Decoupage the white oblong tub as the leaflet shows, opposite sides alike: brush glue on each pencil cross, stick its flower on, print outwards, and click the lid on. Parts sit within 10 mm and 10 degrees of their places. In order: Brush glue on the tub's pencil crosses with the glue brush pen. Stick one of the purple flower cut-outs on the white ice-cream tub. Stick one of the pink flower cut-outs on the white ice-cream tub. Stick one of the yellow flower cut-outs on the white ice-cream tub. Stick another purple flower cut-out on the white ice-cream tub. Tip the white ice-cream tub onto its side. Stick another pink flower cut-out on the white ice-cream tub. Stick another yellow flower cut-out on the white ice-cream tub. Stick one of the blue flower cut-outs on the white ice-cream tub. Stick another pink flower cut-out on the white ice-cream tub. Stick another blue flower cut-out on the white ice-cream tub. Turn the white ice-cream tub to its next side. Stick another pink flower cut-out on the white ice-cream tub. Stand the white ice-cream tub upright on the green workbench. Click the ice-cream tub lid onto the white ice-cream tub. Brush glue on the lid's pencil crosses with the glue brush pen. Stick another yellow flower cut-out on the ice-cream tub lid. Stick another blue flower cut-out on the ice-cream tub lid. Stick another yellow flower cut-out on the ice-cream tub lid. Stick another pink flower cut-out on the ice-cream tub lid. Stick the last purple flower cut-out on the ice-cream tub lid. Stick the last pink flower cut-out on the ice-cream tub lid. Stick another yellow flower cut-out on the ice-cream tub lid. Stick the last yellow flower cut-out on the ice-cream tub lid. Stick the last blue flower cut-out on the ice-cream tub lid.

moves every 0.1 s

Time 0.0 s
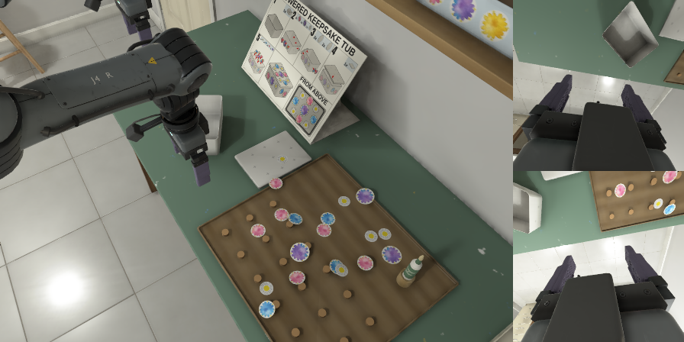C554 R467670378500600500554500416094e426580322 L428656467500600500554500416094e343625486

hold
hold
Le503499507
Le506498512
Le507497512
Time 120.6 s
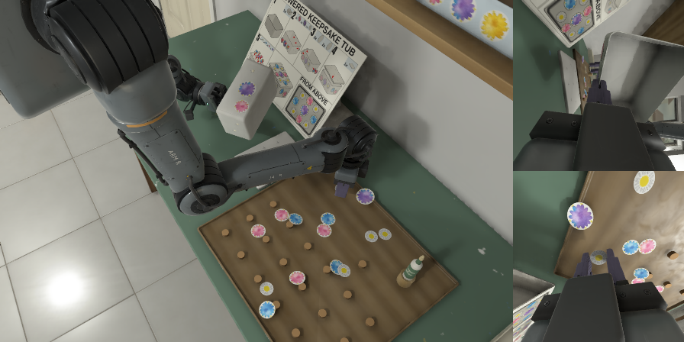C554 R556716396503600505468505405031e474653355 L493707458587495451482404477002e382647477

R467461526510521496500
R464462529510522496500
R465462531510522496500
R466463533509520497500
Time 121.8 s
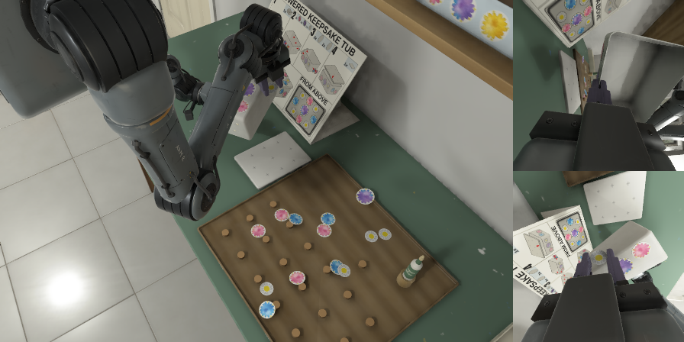C554 R509670443512596524415522452031e470654352 L493707458587495451482404477002e382647477

R468471538503509505500
R474480533502507504500
R481491526502505503500
R490497514
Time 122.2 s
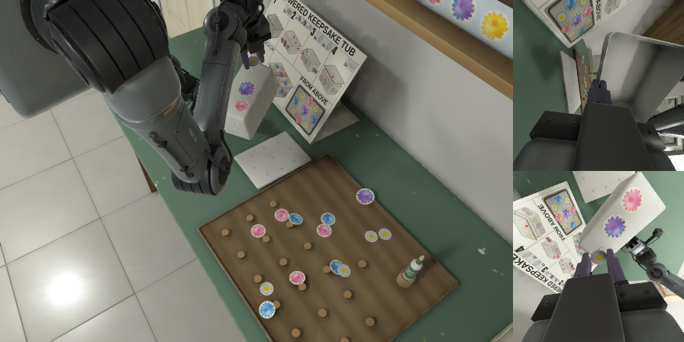C554 R499663456509596526410519462031e475652363 L493707458587495451482404477002e382647477

R497499504501501501500
R500500500
hold
R500502500
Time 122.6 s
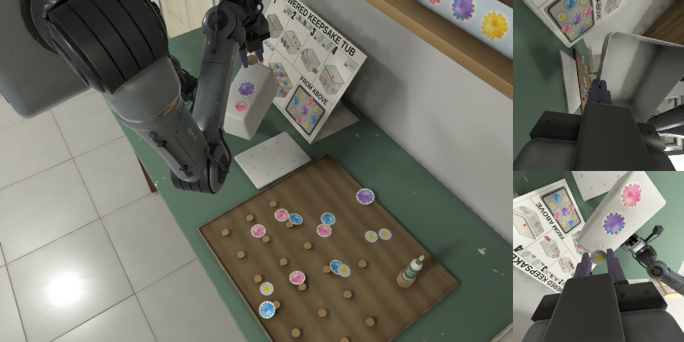C554 R499662456509596527409519462031e475652364 L493707458587495451482404477002e382647477

R501510502
R502518504
R502519505
R502516504
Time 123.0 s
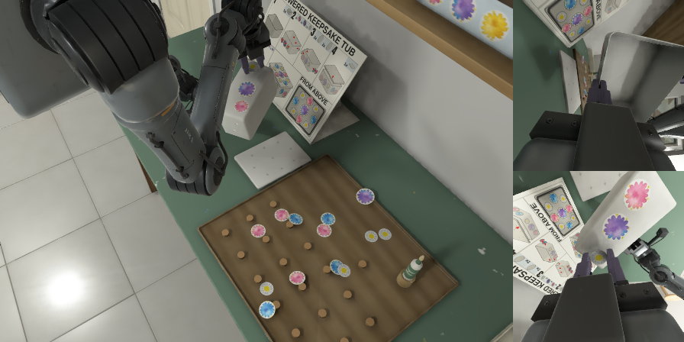C554 R499670458509596527409519462031e473652364 L493707458587495451482404477002e382647477

R501512503
R501509502
R501505501
R500502500
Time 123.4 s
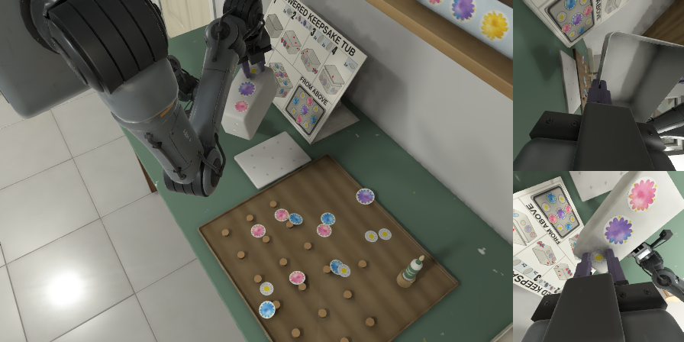C554 R500673459509596527409519462031e472653363 L493707458587495451482404477002e382647477

hold
hold
R500499500500500500517
hold
hold
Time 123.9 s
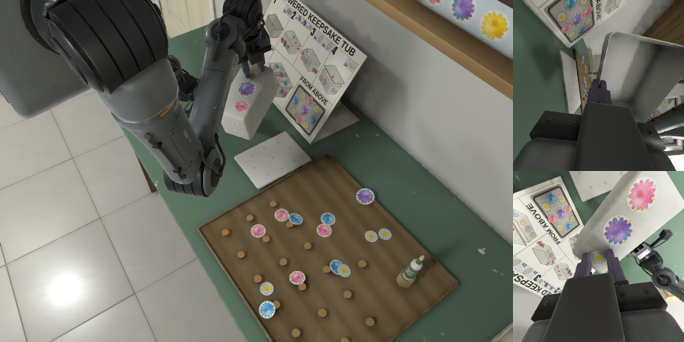C554 R500673459509596527409519462031e472653363 L493707458587495451482404477002e382647477

hold
hold
hold
hold
R500498500
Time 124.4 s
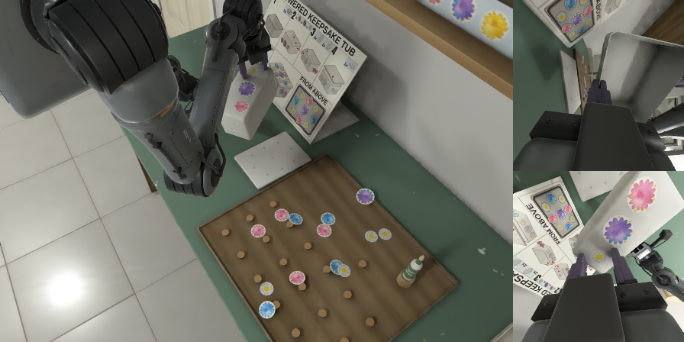C554 R500673458509596527409519462048e472653363 L493707458587495451482404477002e382647477

R497497499
R487500494
R478505491
R483507494
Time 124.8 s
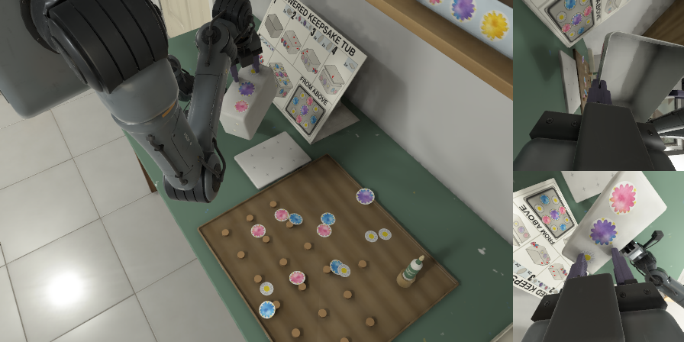C554 R493674456509596527409519462048e472653360 L493707458587495451482404477002e382647477

R495506499
R500504501
R500501501
R499497499
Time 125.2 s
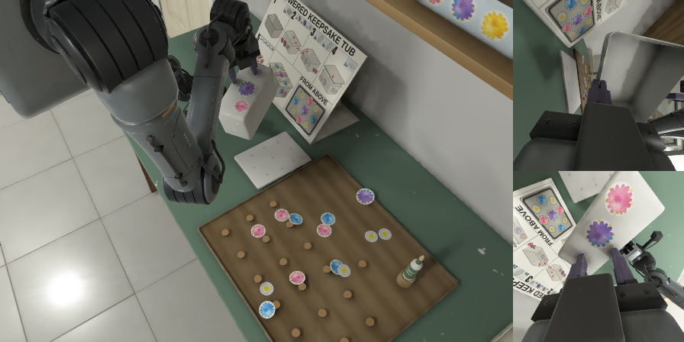C554 R493675456509596527409519462048e472653359 L493707458587495451482404478002e382647477

R500491496
R503484484500503498500
R507480470500505495500
R514487454499506494500
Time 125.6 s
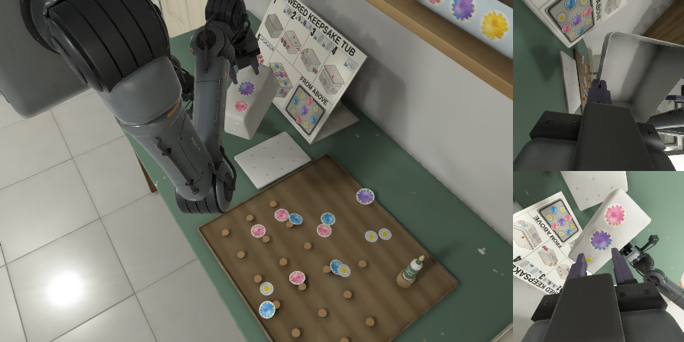C554 R495667446515595526409524467048e478653353 L493707458587495451482404477002e382647477

R520496444499508494500e516495446
R524505440500508494500e508491438
R526511442500507495500e502487438 L500500500501500499500
R530518447499508497500e488488449 L502498503506500496500
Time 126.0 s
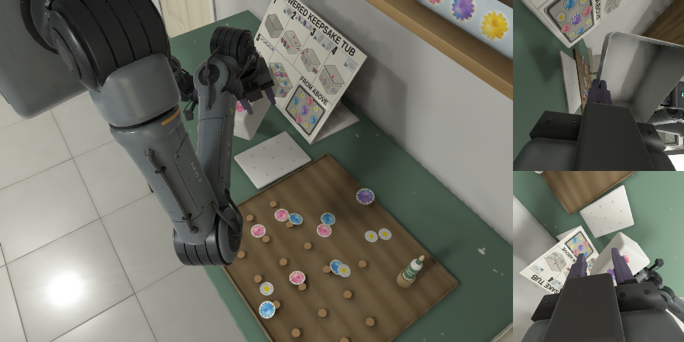C554 R504670423525594524408530476048e482649326 L493707458587495451482404477002e382647477

R534525453497510500500 L504496507513500493500
R535532458496512505500 L504495509516500492500
R536537462496513509500 L504495509516500491500
R536541465495513509500 L504495508516500491500
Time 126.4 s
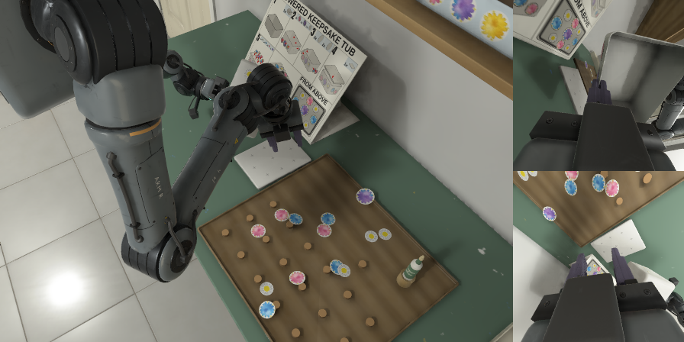C554 R520683404521596515403523492048e462650322 L495705461586496450470415457002e384645480

R537542467495513509500 L505494508516500491500
R538543468495512509500 L505493507515500491500
R536544471495511508500 L504493507515500491500
R535543472495511508500 L503493506516500491500
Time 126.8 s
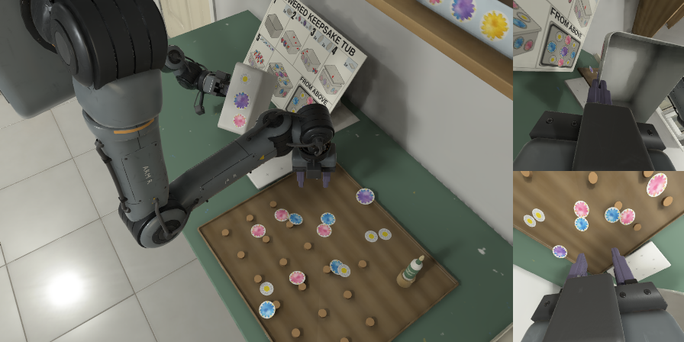C554 R538704387508600504401508511048e456654339 L497702464586496449459436435002e384643484

R534542473496511508500 L503492505516500491500
R526539481497509506500 L503491504515500491500
R516534490498505504500 L502491504514500492500
R506520497 L501495503509500495500
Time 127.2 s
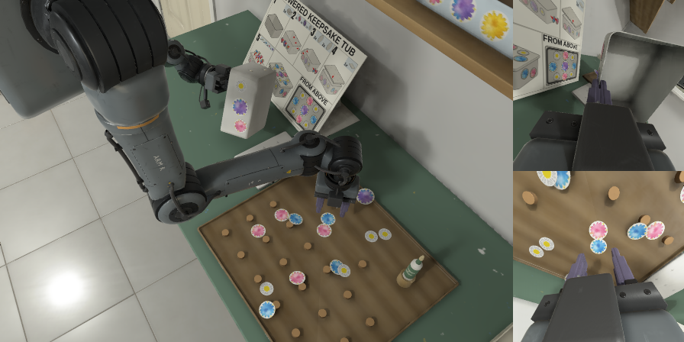C554 R548720379500600500402500521048e465654351 L498698466585497448452458423002e383641488

R501506501
hold
hold
hold
hold
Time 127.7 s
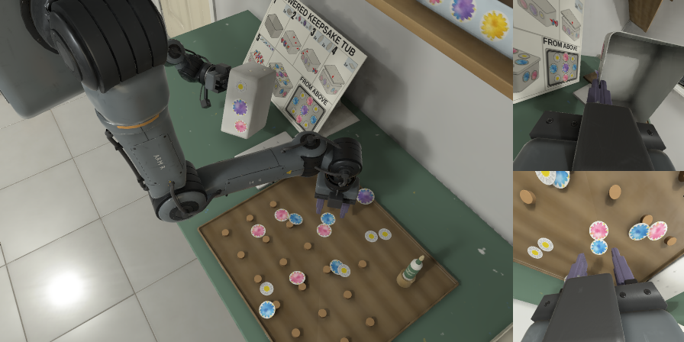C554 R548721379500600500402500521048e465654352 L498698466585497448452459423002e383641488

R494510493499502500500 L500496501507500496500
R489519488498502500500 L501492503514500493500
R496518498500500500500 L500490503516500492500
R507512510502499500500 L502489503516500491500
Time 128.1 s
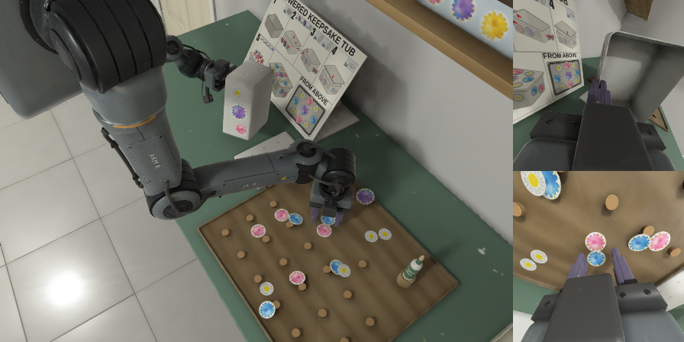C554 R546727378500600499403500522048e463654353 L498695467585499447448480417002e382639491

R509510510502499500500 L503489502515500491500
R503512504 L501490501514500491500
R499508499 L498495500509500495500
hold
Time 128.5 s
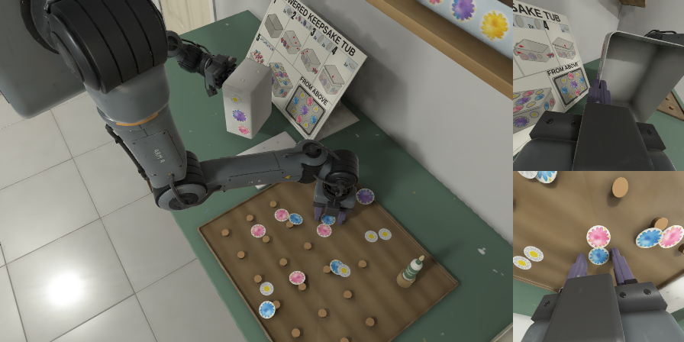C554 R548730380500600500402500522048e465654358 L499692468585500447447500415002e380637494

hold
hold
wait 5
R499503499500500500486
hold
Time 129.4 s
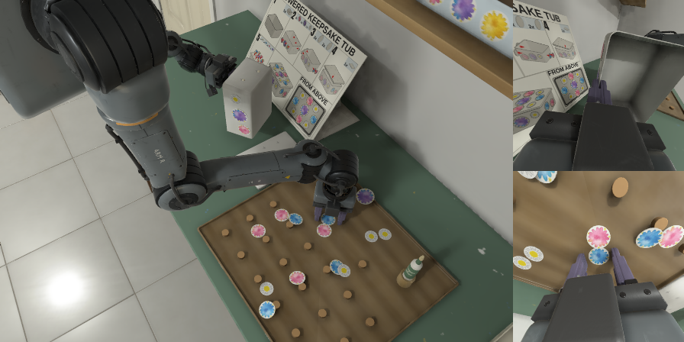C554 R548730380500600500402500522048e465654358 L499692468585500447447500415002e380637494

hold
hold
hold
L500500500
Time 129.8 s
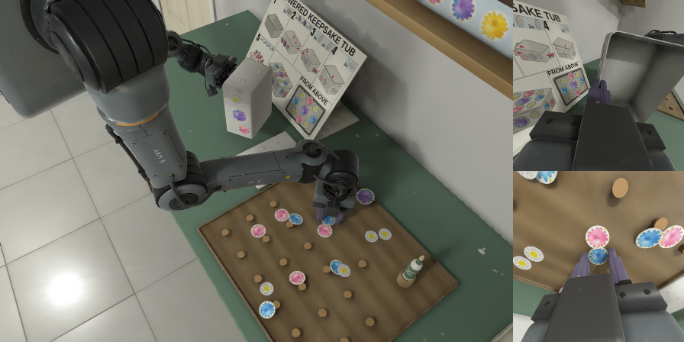C554 R548730380500600500402500522037e465654357 L499692468585500447447500415002e380637494

hold
hold
R499492500
R497480501 L500499500501500499500
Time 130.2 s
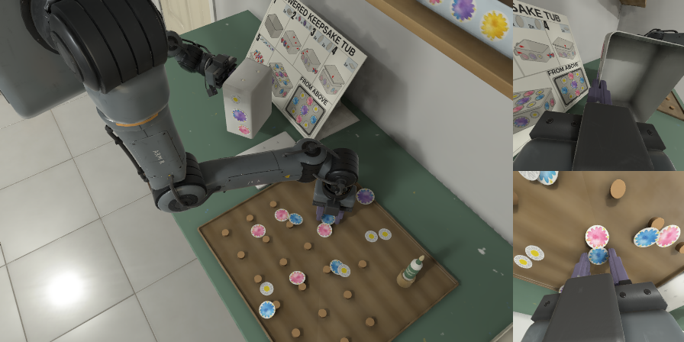C554 R548728380500600500402500522037e465654357 L499692468585500447447500415002e380637494

R493467508502496498500 L500495499507500496500
R486459517504491495500 L500491499513500492500
R477456526506487493500 L499490500515500491500
R471455532507485492500 L498492499514500492500
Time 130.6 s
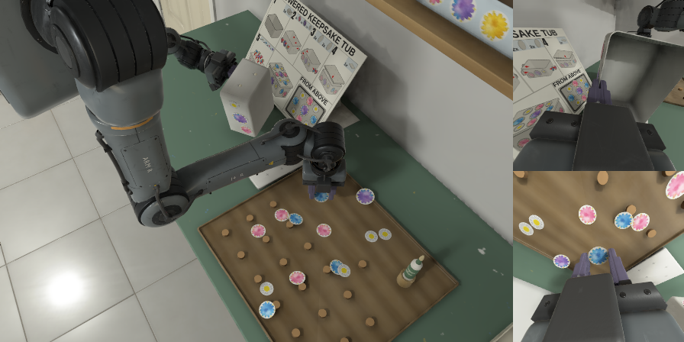C554 R540709388508599508401508507037e456654350 L499688467585500447449522417002e379635496

R468455535508484492500 L499495499509500495500
R467456535507483492500e474496484
R465457537506480492500e484496479 L500499500
R464459537504475492500e498497476
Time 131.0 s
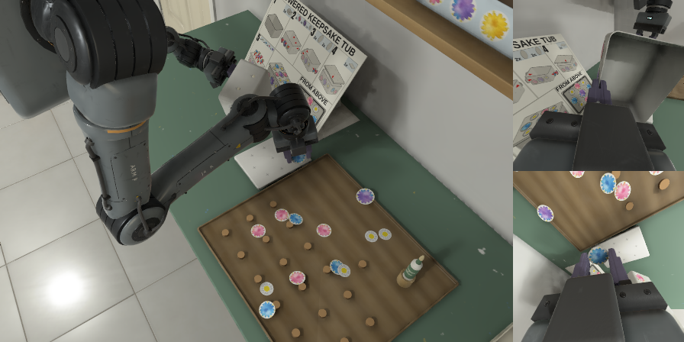C554 R527692402516597519403519484037e447653340 L499687467585501447449528419002e378634497

R463461538501468493500e512499479
R460463538497462493500e522501486
R459465538496460493500e525502496
R458466538496460493500e524503510
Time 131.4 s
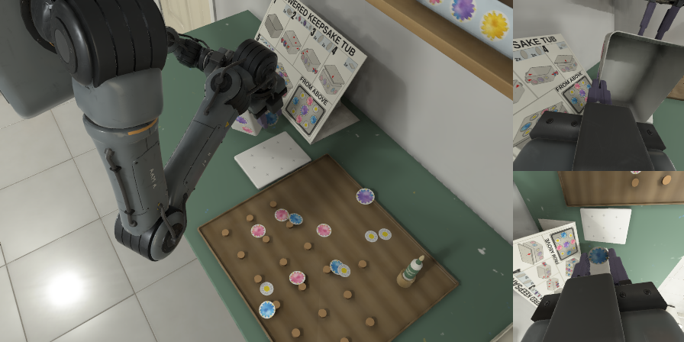C554 R510676418515596525428528437037e456653333 L499687467585501447449528418002e378634497

R457466539496460493500e520504522
R459469537496462493500e515504531
R466479533497468495500e507503532
R475489526498475496500
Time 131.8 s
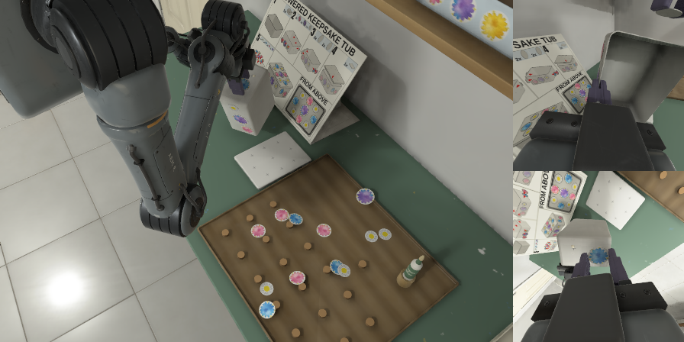C554 R491663436510596526480528406037e464654344 L499687467585501447449528418002e378634497

R486496515499486498500
hold
hold
hold
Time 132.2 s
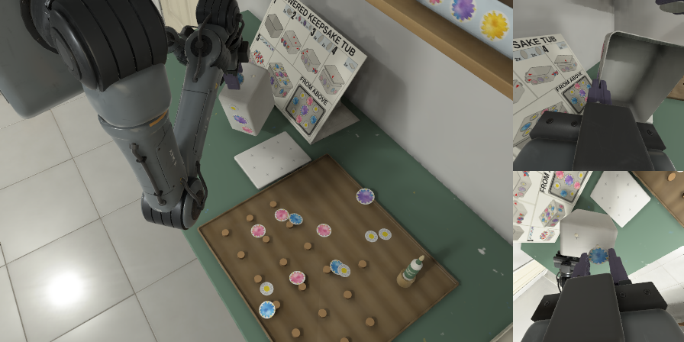C554 R489662438509596527488528405037e464654347 L499687467585501447449528419002e378634497

R501512504
R501524508
R501523507
R501516505
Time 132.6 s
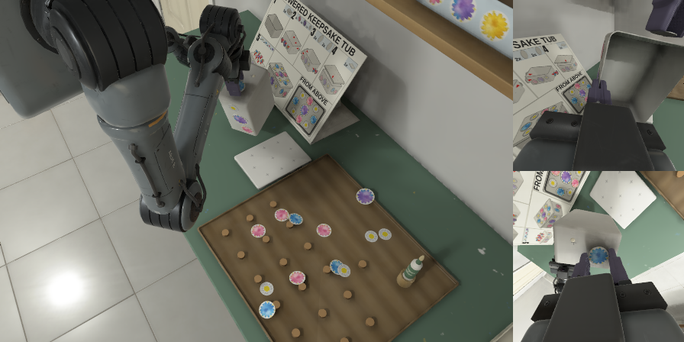C554 R489671441509596526487527405037e464654346 L499687467585501447449528419002e378634497

R501508502
hold
R500500500
hold
R500500500500500500511
hold
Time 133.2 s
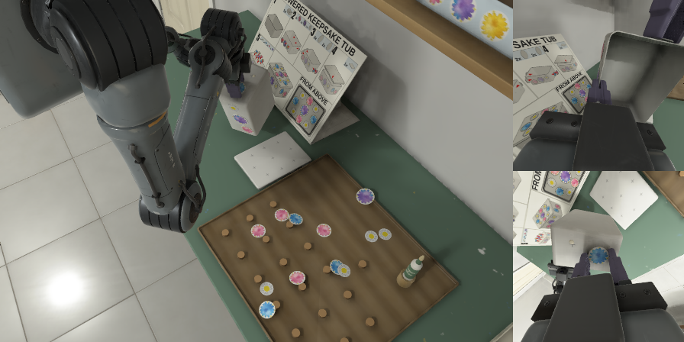C554 R490672441509596527487528405037e463654346 L499687467585501447449528419002e378634497

hold
hold
hold
R500498500
R500497497
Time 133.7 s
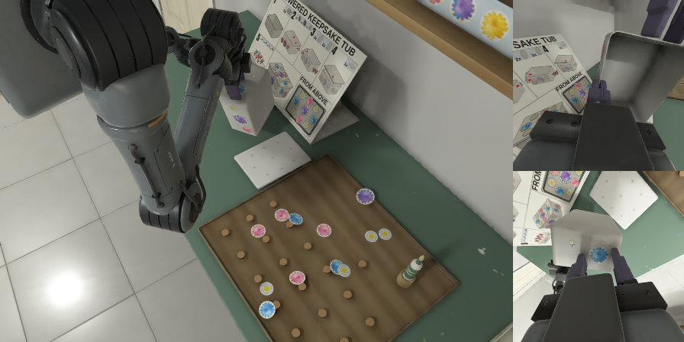C554 R490672441509596527487528405048e463654346 L499687467585501447449528419002e378634497

R499501486
R499507476
R499508482
R500507495
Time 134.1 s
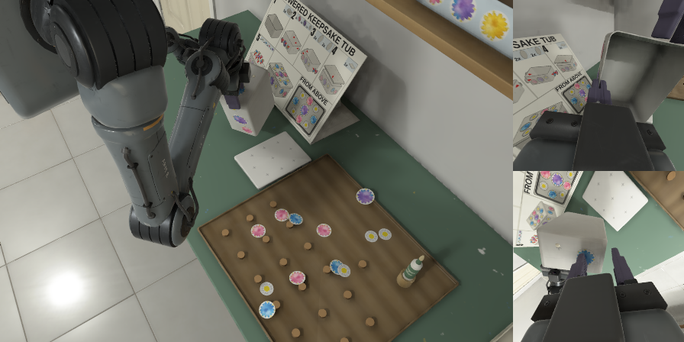C554 R489673434509596527487528405048e460654338 L499687467585501447449528419002e378634497

R501504502
hold
R500496499
R501491496500501501500
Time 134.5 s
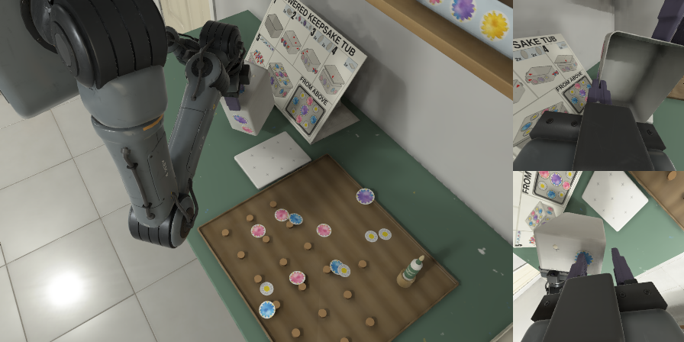C554 R489674434509596527487528405048e460654338 L499687467585501447449528419002e378634497

R508491487500507501500
R517496478499514502500
R528511470499517502500
R536526466499518502500
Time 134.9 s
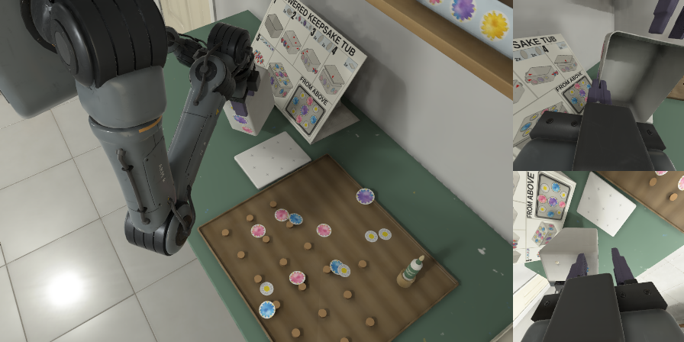C554 R497673425511596524470527408048e459653333 L499687467585501447449528419002e378634497

R539532464499518502500
R540533465499518502500
R540533464499519501500
R540532463499520501500
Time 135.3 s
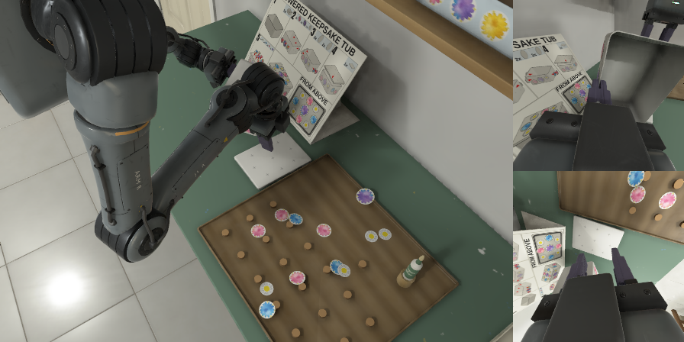C554 R514688409514597520444524420048e448652332 L499687467585501447449528419002e378634497

R538532461498518502500
R537532461496515504500
R535532459495512506500
R534531457494510506500
